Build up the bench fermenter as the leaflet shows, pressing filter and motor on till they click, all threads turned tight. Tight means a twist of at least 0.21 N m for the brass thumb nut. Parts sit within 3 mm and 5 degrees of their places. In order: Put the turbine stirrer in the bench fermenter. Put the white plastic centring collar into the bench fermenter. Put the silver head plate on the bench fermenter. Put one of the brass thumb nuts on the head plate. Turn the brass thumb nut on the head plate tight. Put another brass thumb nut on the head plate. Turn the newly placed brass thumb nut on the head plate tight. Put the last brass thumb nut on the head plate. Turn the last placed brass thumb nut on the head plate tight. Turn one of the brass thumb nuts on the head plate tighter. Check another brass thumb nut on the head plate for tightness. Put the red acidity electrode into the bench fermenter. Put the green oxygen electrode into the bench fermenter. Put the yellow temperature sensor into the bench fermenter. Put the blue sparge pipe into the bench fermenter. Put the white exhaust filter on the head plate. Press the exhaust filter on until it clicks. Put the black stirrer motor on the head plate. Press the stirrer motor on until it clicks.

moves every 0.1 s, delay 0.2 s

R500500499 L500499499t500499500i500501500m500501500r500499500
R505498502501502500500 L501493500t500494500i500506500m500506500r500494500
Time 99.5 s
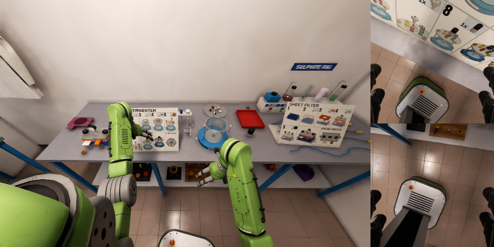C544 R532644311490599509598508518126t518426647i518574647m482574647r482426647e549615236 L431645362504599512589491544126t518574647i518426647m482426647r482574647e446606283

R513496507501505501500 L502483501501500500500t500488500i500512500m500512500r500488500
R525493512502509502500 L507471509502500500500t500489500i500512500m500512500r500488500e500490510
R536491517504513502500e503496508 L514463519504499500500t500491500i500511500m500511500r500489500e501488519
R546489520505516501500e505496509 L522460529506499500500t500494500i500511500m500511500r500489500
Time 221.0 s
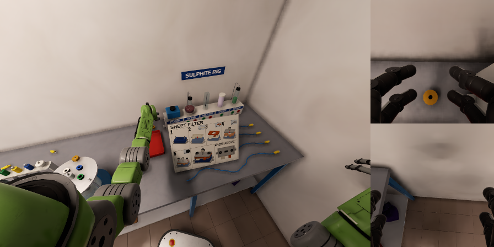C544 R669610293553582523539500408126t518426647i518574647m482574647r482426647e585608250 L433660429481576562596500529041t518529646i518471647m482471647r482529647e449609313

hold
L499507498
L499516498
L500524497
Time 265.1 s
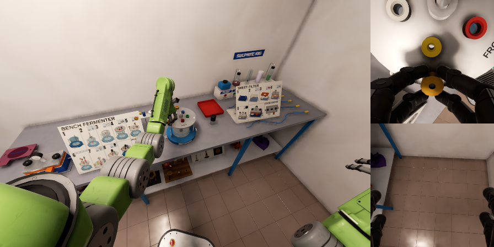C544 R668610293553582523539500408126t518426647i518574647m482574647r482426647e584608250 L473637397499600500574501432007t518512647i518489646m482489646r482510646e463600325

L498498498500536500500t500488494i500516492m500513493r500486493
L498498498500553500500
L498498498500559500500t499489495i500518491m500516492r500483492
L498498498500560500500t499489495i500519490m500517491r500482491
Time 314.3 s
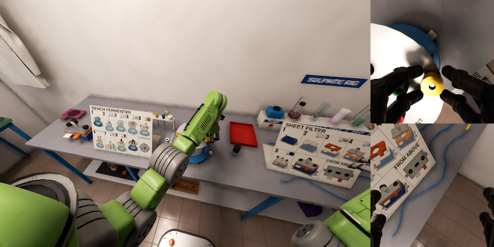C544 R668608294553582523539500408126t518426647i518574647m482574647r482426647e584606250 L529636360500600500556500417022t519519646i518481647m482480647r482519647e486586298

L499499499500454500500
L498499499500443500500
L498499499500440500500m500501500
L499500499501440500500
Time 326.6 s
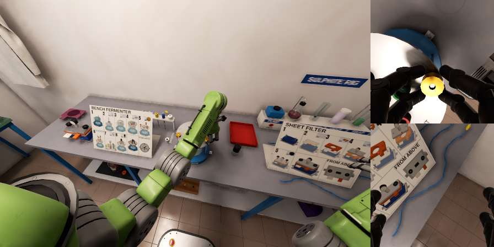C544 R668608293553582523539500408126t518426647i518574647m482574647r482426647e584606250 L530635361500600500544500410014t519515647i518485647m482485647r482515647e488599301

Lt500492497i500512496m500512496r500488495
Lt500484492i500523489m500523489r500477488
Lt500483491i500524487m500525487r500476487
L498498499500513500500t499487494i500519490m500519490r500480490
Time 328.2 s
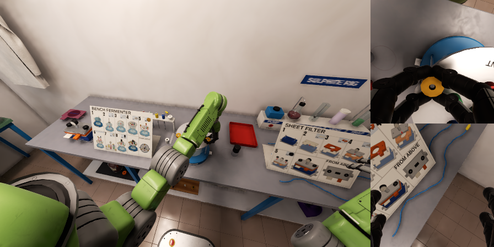C544 R668609293553582523539500408126t518426647i518574647m482574647r482426647e584607250 L530637360500600500402500518000t519506645i518492646m482493646r482508646e486589298

L498500499500559500500e501499501
L498500499500560500500e501501500
L498500498500560500500t500502501i500500499m500499500r500500499e501502500
L498500498500560500500e501500501
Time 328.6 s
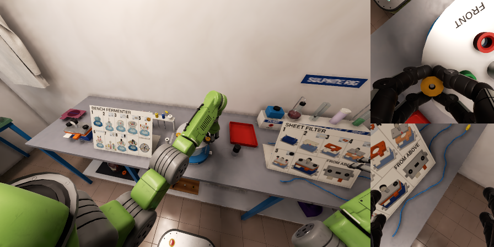C544 R668608293553582523539500408126t518426647i518574647m482574647r482426647e584606250 L529635361500600500451500587000t519507645i518492647m482492646r482508647e486588298

L498500499500560500500e501500501
L498500499500560500500e501500500
L498499499500560500500e501500501
L498499499500560500500
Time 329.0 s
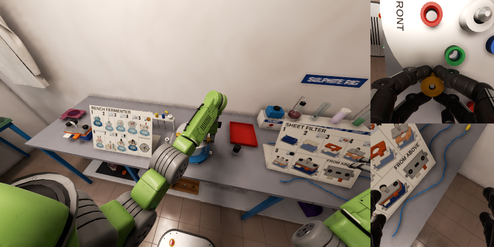C544 R668608293553582523539500408126t518426647i518574647m482574647r482426647e584606250 L529636360500600500525500597001t519509646i518491646m482493645r482509646e486588298

Re501499501 L498499499500560500500e501501500
L498499499500560499500
L499500499500560499500t499499500r500498500
L499499499500560500500m500500501
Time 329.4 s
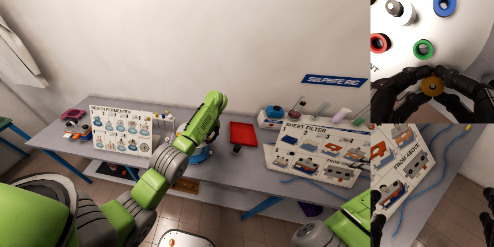C544 R668607294553582523539500408126t518426647i518574647m482574647r482426647e584606250 L529635360500600500591500542001t519509646i518491646m482493645r482509646e486587298

L499499499501560500500i500501500r500497500
L499500499500560499500
L498500499500560500500i500501500r500498500
L498500499500547500500
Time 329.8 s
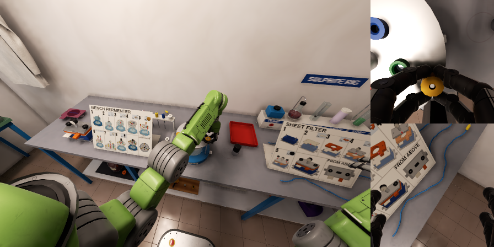C544 R668607294553582523539500408126t518426647i518574647m482574647r482426647e584606250 L530635361500600500585500447001t519508646i518491646m482492646r482508647e485582298

L498500499500523500500m500499500
L498500499500506500500r500499499
hold
hold
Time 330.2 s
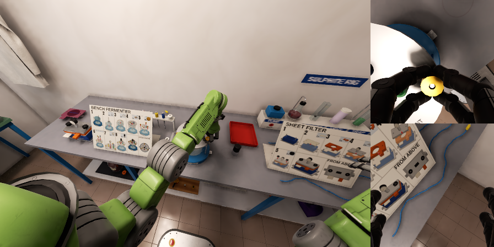C544 R668607294553582523539500408126t518426647i518574647m482574647r482426647e584606250 L529635361500600500556500417001t519508646i518491646m482492646r482508647e485581297

Lt500501500i500499500m500498500r500500499
Lt500505500i500496500m500494500r500504500
Lt500509500i500491500m500490500r500509500
Lt500510501i500490501m500489501r500510501
Lt499508501m500492501
Li500496500r500504500
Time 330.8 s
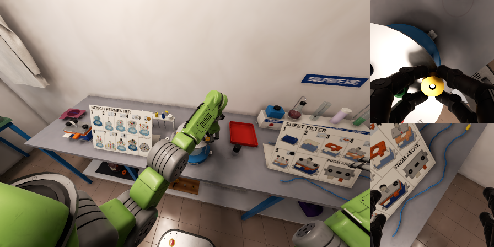C544 R668607294553582523539500408126t518426647i518574647m482574647r482426647e584606250 L529635360499600500556500417013t519515646i518486646m482486646r482514646e485581297

Lt500501500
L499499499
L499499499500488500500
L499499499500465499500
L499499499500448499500
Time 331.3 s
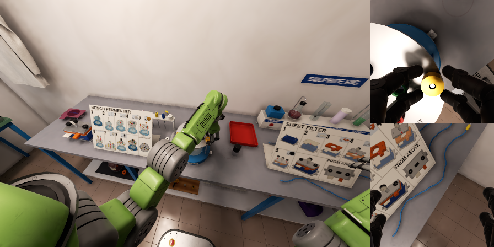C544 R668607294553582523539500408126t518426647i518574647m482574647r482426647e584606250 L529635360500600500557500418023t519520647i518480646m482480647r482519646e485581298

L498500499500442500500
L499499499500442500500
L499500499500442500500
L498500499500442500500
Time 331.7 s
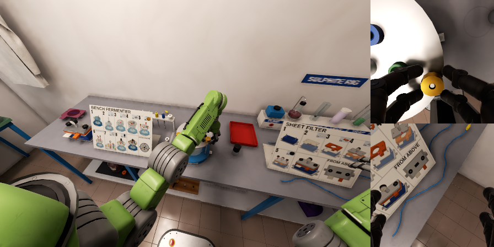C544 R668607294553582523539500408126t518426647i518574647m482574647r482426647e584606250 L530635360500600500598500478021t519520647i518482646m482480647r482519646e486586298

L498500499500442500500
L498500499500442500500
L499499499500442500500
L499499499500442500500
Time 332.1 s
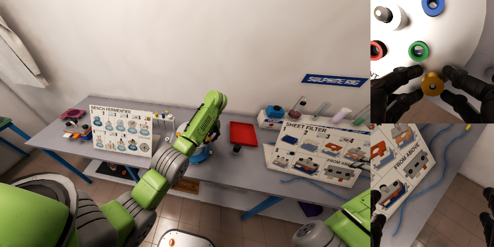C544 R668607294553582523539500408126t518426647i518574647m482574647r482426647e584606250 L529635360500600500581500559023t519520647i518480646m482480647r482519646e486592299

L499499499500442500500e502506503
L499499499500442500500e501501502
L499499499500442500500e501498501
L498499499500442500500e501499501
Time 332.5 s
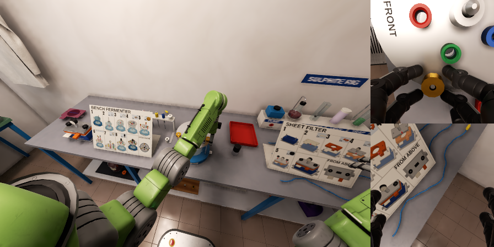C544 R668607293553582523539500408126t518426647i518574647m482574647r482426647e584606250 L529635360500600500519500598023t519520647i518480646m482480647r482519646e487595300

L498499499500442500500e501500501
L499499499500442500500e501499501
L499499499500442500500
L499499499500442500500e501502502
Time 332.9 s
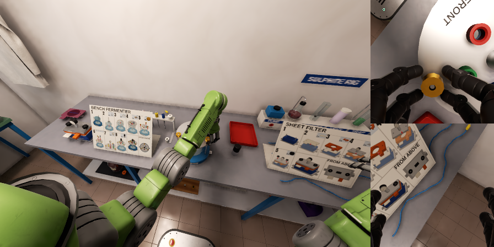C544 R668607294553582523539500408126t518426647i518574647m482574647r482426647e584606250 L529635360500600500438500579023t519519647i518480646m482480647r482519646e487594300

L499500499500442499500
L498500499500442500500
L498500499500441500500r500502501
L499499500500442500500
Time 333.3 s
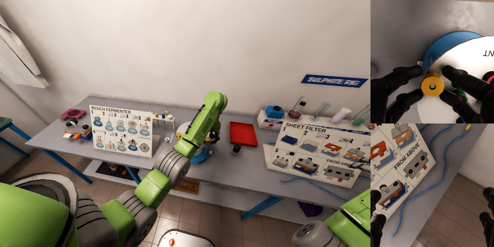C544 R668608294553582523539500408126t518426647i518574647m482574647r482426647e584606250 L530636360500600500400500506023t519519647i518480646m482480647r482518646e487596300

L499500499500442500500
L498499499500442499500
L498499498501443499500
L498499499500442500500
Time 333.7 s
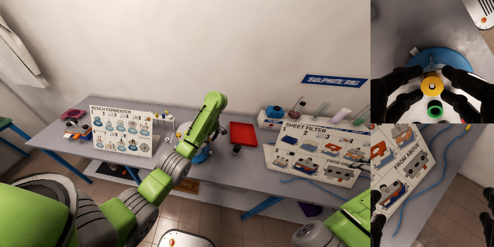C544 R668608294553582523539500408126t518426647i518574647m482574647r482426647e584606250 L530636360499600500431499428023t519519647i518480646m482480647r482520647e488600301

L499499499500442500500
L499499499500455500500
L498501499500477500500
hold
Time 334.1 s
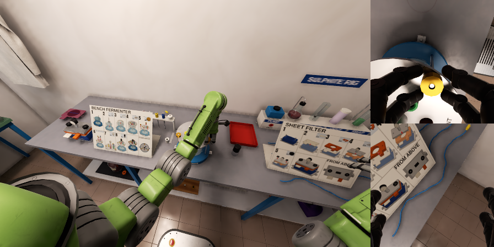C544 R668608294553582523539500408126t518426647i518574647m482574647r482426647e584606250 L530635361500600500517500401023t519519647i518480646m482481646r482520647e488601302

hold
hold
Lt500495500i500504501m500504501r500494500
hold
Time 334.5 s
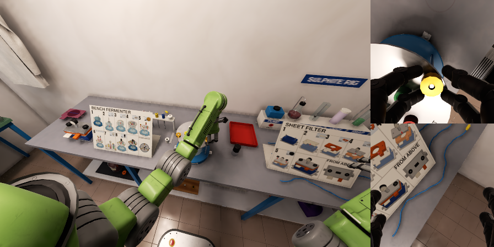C544 R668608294553582523539500408126t518426647i518574647m482574647r482426647e584606250 L530636361500600500529500404023t519519647i518480646m482482646r482520647e488601302

Lt500495500i500505500m500504500r500494500
Lt500495500i500506500m500506500r500494500
Lt500495500i500506500
Lt500496499i500507498m500506498r500493498
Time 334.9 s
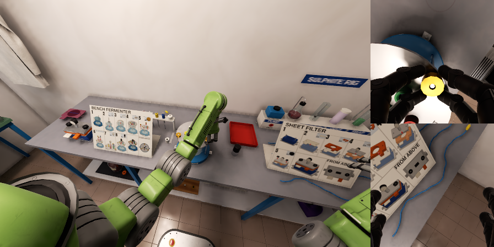C544 R668608294553582523539500408126t518426647i518574647m482574647r482426647e584606250 L530636361500600500528500404014t519514647i518484647m482486647r482514647e488601301

Lt500490495i500515493m500515493r500484493
Lt500489495i500515493m500516493r500484493
L499498499500513500500t500492497i500512495m500512495r500489495
L499498499500535500500m500510496r500494497
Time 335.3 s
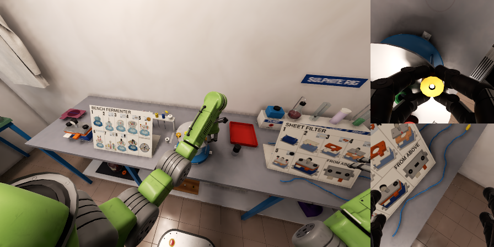C544 R668608293553582523539500408126t518426647i518574647m482574647r482426647e584606250 L529636360500600500528500404003t519509646i518490646m482493645r482506645e488601301

L499498498500550500500t499495498i500510496m500509496r500495498
L499498499500556500500i500507497m500506497r500493497
L499498499500557499500t499499499i500505498m500503498r500495498
L498498498500557499500t499500500i500503499m500502499r500497499
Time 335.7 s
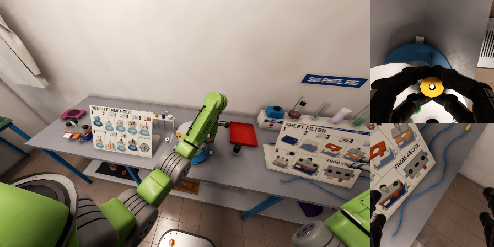C544 R668608293553582523539500408126t518426647i518574647m482574647r482426647e584606250 L529636360499600500466500406000t519506645i518492645m482494645r482507645e488599300

L498498498500556500500t499500500i500502500m500501500r500499500
L499498499500556500500t499501501i500502500m500500501
L499499499500557500500i500502500r500499500
L499499498500557500500t499502501m500498501r500499500
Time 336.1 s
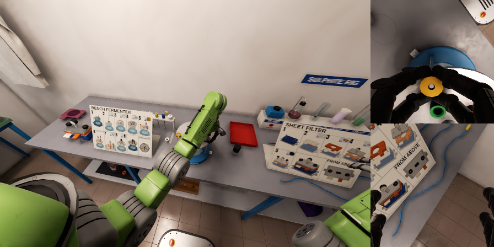C544 R668608293553582523539500408126t518426647i518574647m482574647r482426647e584606250 L529636360500600500408500462000t519507645i518490646m482494645r482508646e487595299

L499499498500557500500i500502499m500499500
L499500498500556500500i500502499
L498500498500557500500m500498501
L498499498500557500500i500501499
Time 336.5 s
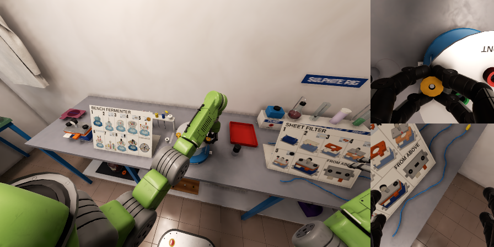C544 R668608293553582523539500408126t518426647i518574647m482574647r482426647e584606250 L530636360500600500406500533001t519506645i518490647m482495645r482509647e486592299

L498499498500557500500i500502499m500495502r500497499
L498500497500557500500m500493502r500498499e500496499
L498500498500545500500
Re501499501 L498500499500523500500i500502500m500497501r500497500e501503502
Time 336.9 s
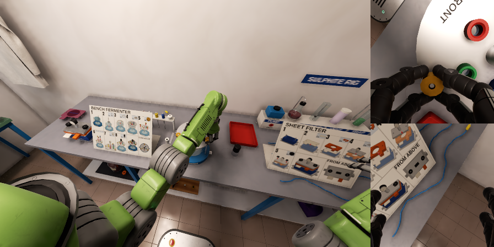C544 R668608293553582523539500408126t518426647i518574647m482574647r482426647e584606250 L529636360500600500470500595002t519507646i518489646m482496645r482510647e486587298

Lt499502501
hold
hold
Lt499504501i500502499m500495501r500498499
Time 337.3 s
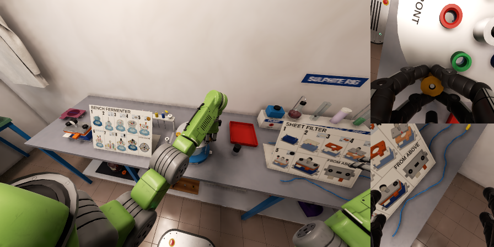C544 R668607293553582523539500408126t518426647i518574647m482574647r482426647e584605250 L530635360500600500489500599001t520505645i518488647m482497645r482511647e486587298

Lt499508502i500498500m500491502r500502499
Lt499512501i500494499m500486502r500507499
Lt499513502i500493500m500485503r500508500
Lt498509501i500493500m500483503r500507500
Lt499505500i500496500m500492501
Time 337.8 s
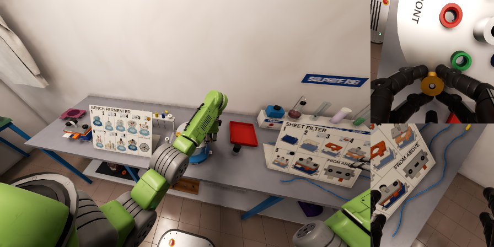C544 R668607293553582523539500408126t518426647i518574647m482574647r482426647e584605250 L530635360500600500490500599012t519514646i518486646m482491645r482514646e486587298

Lm500497500r500503500
Lm500501499r500501500
hold
Lm500501500
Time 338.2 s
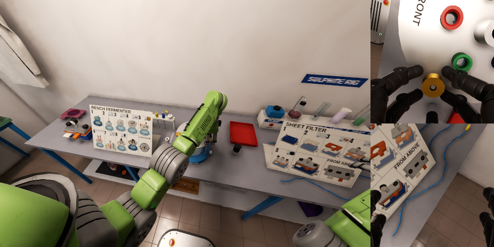C544 R668607294553582523539500408126t518426647i518574647m482574647r482426647e584605250 L530635361500600500490500599022t518519646i518481646m482480647r482519647e486587298

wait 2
Lt500497501i500504500m500505500r500495500
hold
Lt500496500i500504500m500506500r500495500
Lt500495500i500505500m500505500r500495500
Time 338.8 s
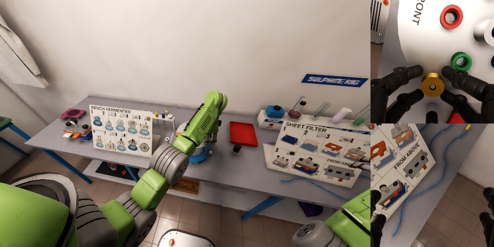C544 R668607294553582523539500408126t518426647i518574647m482574647r482426647e584605250 L529635361500600500490500599019t518518647i518482646m482483647r482518647e486587298

Lt500495500m500505500r500495500
Lt500495500i500505500
Lt500495498i500507497m500509496r500492497
Lt500491495i500515493m500517492r500484493
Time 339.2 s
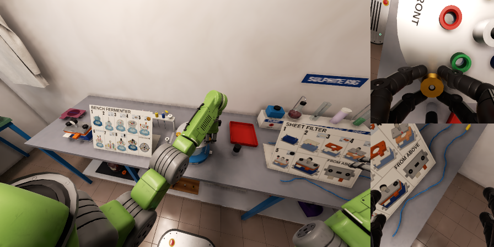C544 R668607294553582523539500408126t518426647i518574647m482574647r482426647e584605250 L529635361500600500490500599010t518513647i518486646m482488647r482513647e486587298

L499499499500512500500t500495497i500509496m500511495r500489495
Re500499501 L499499499500533500500i500507497e501499501
Re500498500 L498498499500548500500t500494497i500508496m500512494r500487494e501501501
L498498499500553500500t500492496i500513494m500515493r500485493
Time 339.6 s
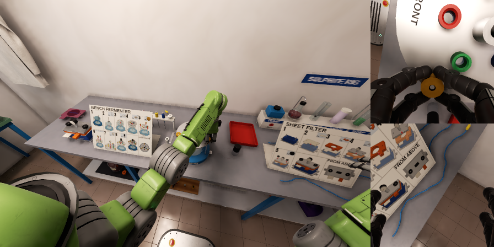C544 R668607293553582523539500408126t518426647i518574647m482574647r482426647e584605250 L530635360500600500503500600000t519508645i518492644m482492645r482509645e486587298

L498498499500542500500t499494498i500511496m500510495r500488495
L498497500500521499500i500512495m500508496r500487494
Le500503501
Li500511496m500506498r500487495
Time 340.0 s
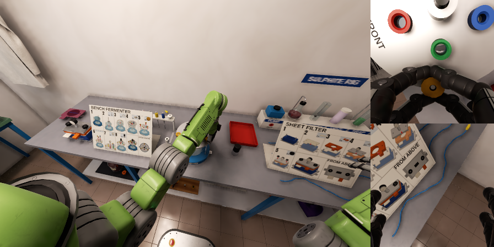C544 R668607293553582523539500408126t518426647i518574647m482574647r482426647e583605250 L529636360499600500559501581000t520503643i518492644m482499643r482508645e486586298

Lt499501501i500508498m500503499r500490497
Lt499502501i500505498m500501500r500493498
Re501499501 L498498499501512500500t499504501i500503499m500498500r500495498e501502501
L498498499501533500500t499504502i500502500m500497501r500496499e501501500
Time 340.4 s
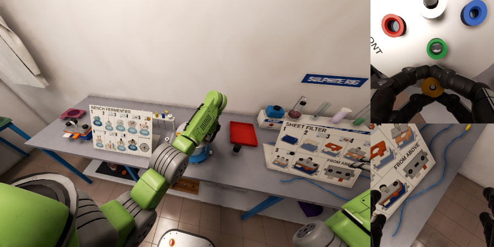C544 R668607294553582523539500408126t518426647i518574647m482574647r482426647e583605250 L529636360500600499563500578000t520503644i518491645m482499644r482510646e485587298

Re500499500 L499498500500548500500t498505502i500502500m500496501r500496499e502501502
L499499500500554500500i500502499m500495502e502500503
L498499500500543500500i500504499m500492502r500496498
L497500500500522500500t499502501i500504499m500493502
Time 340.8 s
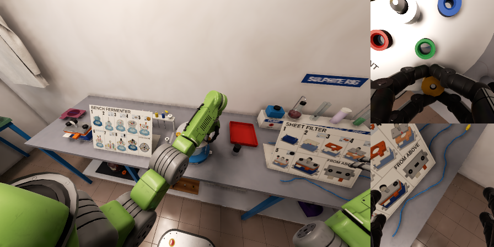C544 R668607294553582523539500408126t518426647i518574647m482574647r482426647e583604250 L530635360500600500592500539001t520506645i518488647m482500643r482512647e486587298

Lm500497502r500497499
Lt499502501
hold
L498500499500512500500m500496502
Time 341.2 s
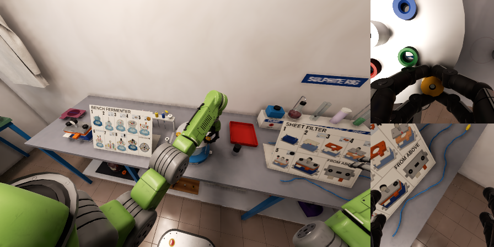C544 R668607294553582523539500408126t518426647i518574647m482574647r482426647e583604250 L530635360500600500599500510001t520506645i518490647m482498644r482510646e486587298

L498500499500533500500i500502500r500497499
L499500499500548500500
L499499499500553500500
L498500500500543500500t498503501m500491503r500497499
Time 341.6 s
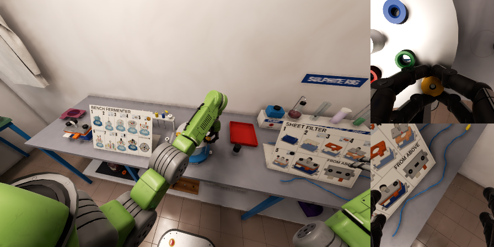C544 R668607294553582523539500408126t518426647i518574647m482574647r482426647e583604250 L529635360500600500598500480000t520505645i518488647m482500644r482512647e486584298

L499500501499522499500
L499500499t499501501i500502499m500498501r500497499
L499500498500501500500
hold
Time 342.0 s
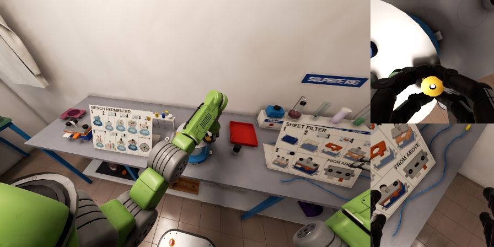C544 R668607294553582523539500408126t518426647i518574647m482574647r482426647e583604250 L530635361500600500578500437001t519507645i518490647m482496645r482511647e485582298

L499500499
L499500499500508500500e501501502
Re501499501 L499500499500521500500e501507502
L499500499500531500500
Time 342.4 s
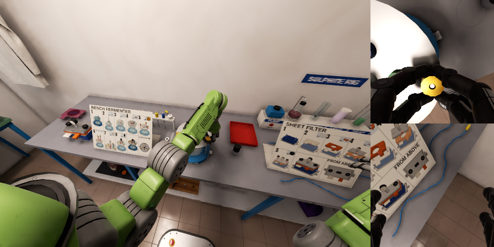C544 R668607294553582523539500408126t518426647i518574647m482574647r482426647e583604250 L530635361500600500577500436001t520506646i518489647m482496645r482510647e485582298

L499500499500535500500
L499500499500528500500
L499500499500515500500
Lt499502500m500493502r500498499
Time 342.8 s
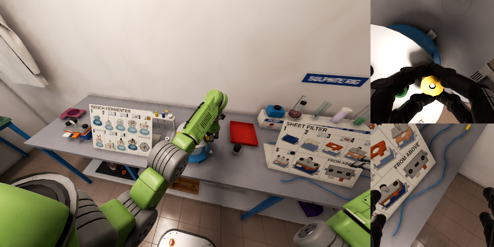C544 R668606294553582523539500408126t518426647i518574647m482574647r482426647e584603250 L530634360500600500548500412003t520506646i518487647m482499644r482511647e486582298

hold
L499500499
hold
Lm500499500
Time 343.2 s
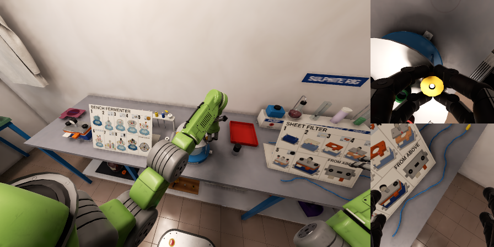C544 R668606294553582523539500408126t518426647i518574647m482574647r482426647e583603249 L529634360500600500536500407004t519509646i518489647m482492646r482509646e485581297

Lt499501500i500501499m500499500r500501500
Lt499504500i500498500m500495500r500504500
Lt499508500i500493500m500491500r500508500
Lt500509500i500492500m500491500r500509500
Li500492500m500493500
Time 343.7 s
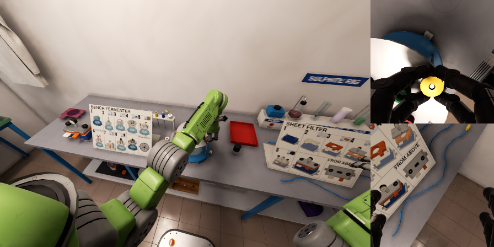C544 R668606294553582523539500408126t518426647i518574647m482574647r482426647e583603250 L530634360500600500537500407005t519510646i518489647m482490646r482510646e485581297

Li500494500
Li500497500
Li500499500
Li500501500
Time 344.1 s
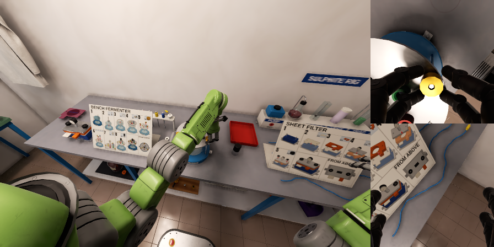C544 R668606294553582523539500408126t518426647i518574647m482574647r482426647e583603250 L530634360500600500537500407023t518519646i518480646m482482646r482519646e485581297

hold
Lm500498501
Lm500497501
hold
L498494499
L499486499m500497501
L499483500500488499500m500499500
L499490499500465500500m500501499
L498497499500449500500
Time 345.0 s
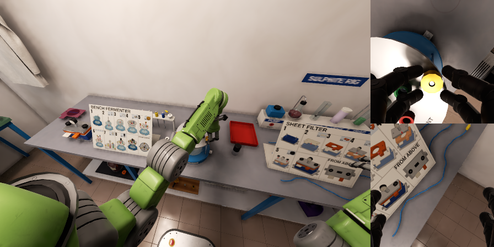C544 R668606294553582523539500408126t518426647i518574647m482574647r482426647e583603250 L530632360500600500537500407022t518519646i518481646m482480647r482519646e485580297

L499500499500443500500m500501500
L498499499500442500500
L499499499500442500500
L499499499500443500500
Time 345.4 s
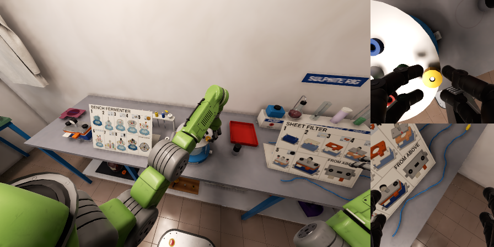C544 R668606294553582523539500408126t518426647i518574647m482574647r482426647e583603250 L530629361500600500590500457022t518519646i518481646m482481646r482519646e486584299

L499500499500443500500
L498500499500442500500
L498500499500442500500e501503501
L499499499500443500500e500498501
